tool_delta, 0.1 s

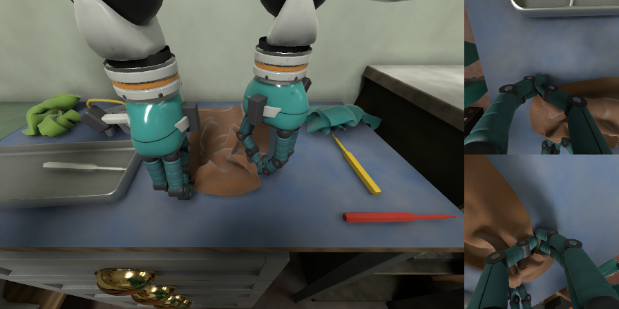R 55 211 206, 0 100 0, 72 0 -69, 0, tips 0 -14 144, 12 -1 146, -12 3 146. L -80 212 167, 0 100 2, 1 -2 100, 0, tips 0 0 143, 12 0 145, -12 -14 145. Base. Head 0 43. Camera 1049, 0 68 73, 100 0 0

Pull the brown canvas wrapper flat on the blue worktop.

R500497503500500500500t500517492i500485491m500485492 L501502504500500500500t500485491i500513493m500510496
